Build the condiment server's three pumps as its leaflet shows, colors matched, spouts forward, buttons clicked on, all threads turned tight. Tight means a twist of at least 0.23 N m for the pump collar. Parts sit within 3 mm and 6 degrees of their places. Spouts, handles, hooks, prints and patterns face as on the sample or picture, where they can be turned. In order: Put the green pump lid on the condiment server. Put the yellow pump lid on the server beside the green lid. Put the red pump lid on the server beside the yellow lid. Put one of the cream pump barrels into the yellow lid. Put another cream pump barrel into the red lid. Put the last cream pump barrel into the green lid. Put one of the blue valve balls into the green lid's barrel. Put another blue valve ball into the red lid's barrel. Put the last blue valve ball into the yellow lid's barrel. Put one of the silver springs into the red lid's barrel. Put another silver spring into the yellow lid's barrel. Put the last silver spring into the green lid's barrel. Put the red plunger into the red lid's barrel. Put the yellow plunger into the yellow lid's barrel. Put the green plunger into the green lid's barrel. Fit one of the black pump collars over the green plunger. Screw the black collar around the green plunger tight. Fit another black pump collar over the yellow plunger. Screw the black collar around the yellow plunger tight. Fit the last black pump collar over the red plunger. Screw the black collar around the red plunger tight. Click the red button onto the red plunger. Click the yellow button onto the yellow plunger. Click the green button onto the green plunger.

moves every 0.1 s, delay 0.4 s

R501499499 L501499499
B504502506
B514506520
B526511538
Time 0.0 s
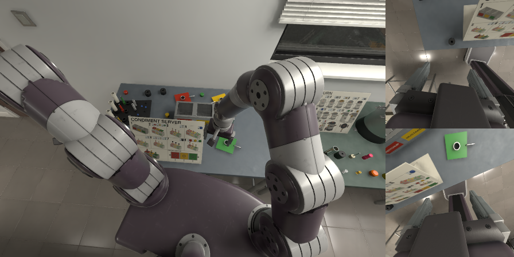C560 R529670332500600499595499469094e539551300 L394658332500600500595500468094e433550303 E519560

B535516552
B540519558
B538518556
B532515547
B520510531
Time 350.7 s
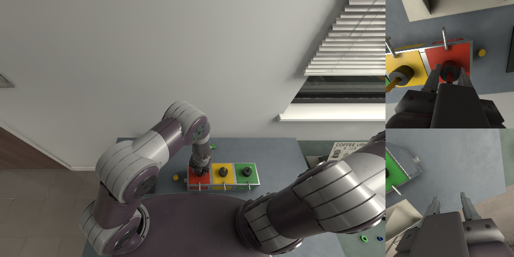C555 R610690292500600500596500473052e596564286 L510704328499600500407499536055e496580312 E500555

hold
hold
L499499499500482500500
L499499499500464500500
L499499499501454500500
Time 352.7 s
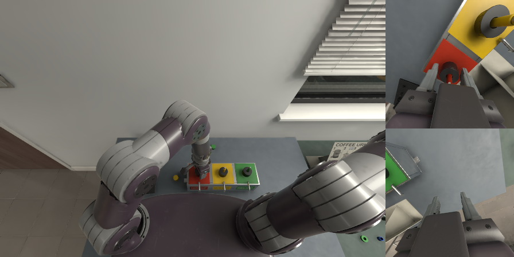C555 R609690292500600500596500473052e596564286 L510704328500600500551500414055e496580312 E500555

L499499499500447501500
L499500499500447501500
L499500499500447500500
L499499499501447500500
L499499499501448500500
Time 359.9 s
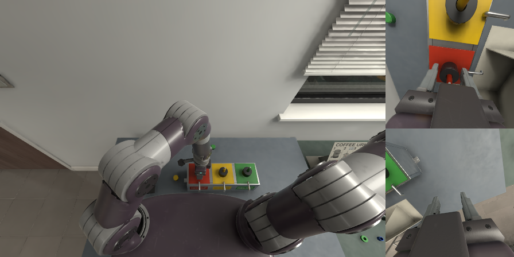C555 R609690292500600500596500473052e596564286 L510705328499600500504500400055e496580312 E500555

L499499499500447501500
L499499499501447501500
L499500499501447500500
L499499500501448500500
L499499500500447500500
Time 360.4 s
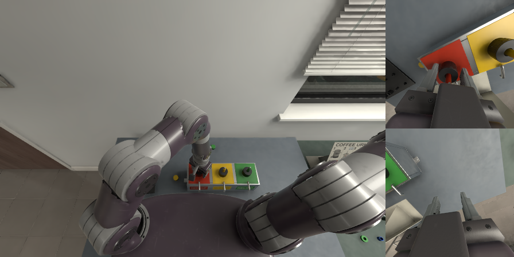C555 R609690292500600500596500473052e596564286 L510704328500600499586500448055e496580313 E500555

L500499499500447500500
L500500499500447500500
L499500499501448500500
L499499499501447500500
L499499499500448500500
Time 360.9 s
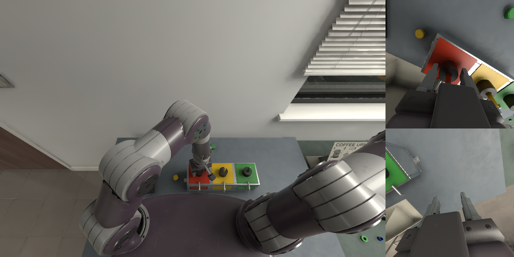C555 R609690292500600500596500473052e596564286 L510704328500600500590501543055e496580313 E500555

L499499499500451500500
L499500499500458501500
L499500499500475501500
L499499500
L499499500501499499500
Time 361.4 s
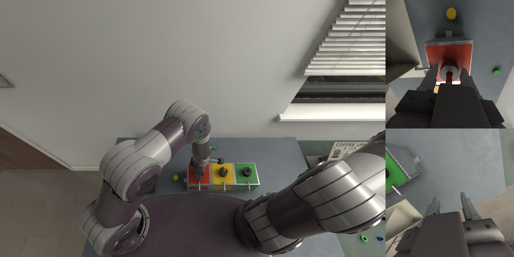C555 R609690292500600500596500473052e596564286 L510704328500600500514500599055e496580313 E500555

L499499499501500499484
L499499499500500500500
hold
hold
hold
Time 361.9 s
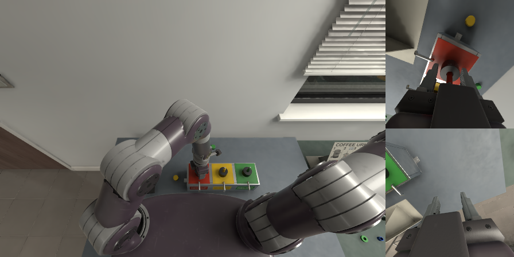C555 R609690292500600500596500473052e596564286 L510704328500600500475500597055e496580313 E500555

L499499499500500500496
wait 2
L499499499500518500500
L499499499500536500500
L499499499500546500500
L499500499500551500500
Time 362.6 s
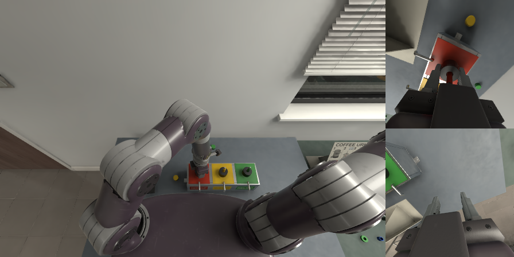C555 R609690292500600500596500473052e596564286 L510704328500600500475500597042e497580313 E500555

L499500500499552500500
L500500500499553499500
L500500501499553499500
L500500501500554500500
L500500501500553500500
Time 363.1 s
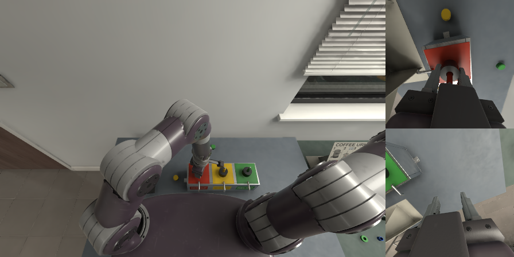C555 R609690292500600500596500473052e596564286 L510705328500600500545500589042e497580313 E500555

L501500501500554500500
L501500502499553499500
L502500502499553499500
L502500502500553499500
L503500502501553499500
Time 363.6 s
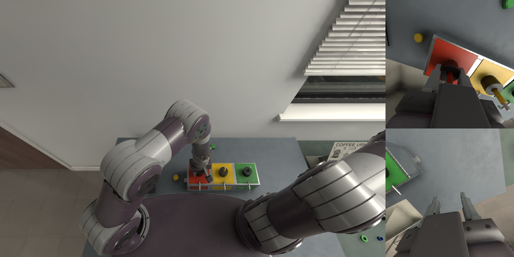C555 R610690292500600500596500473052e596564286 L510705327500600500599500511042e497580313 E500555

L503500501500553499500
L504500501500554498500
L504500501500553498500
L505500500500554498500
L505500499499553499500
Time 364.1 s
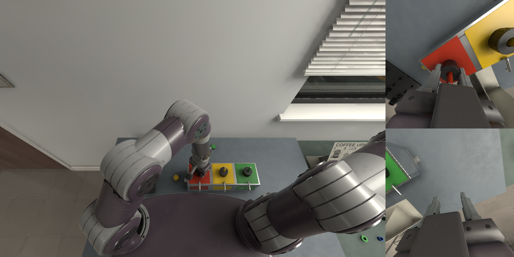C555 R610690292500600500596500473052e597564286 L509705327499600499564500423042e497580313 E500555

L504500499499553499500
L504500498500553499500
L504500498500553498500
L503500498500553498500
L502500499500553499500
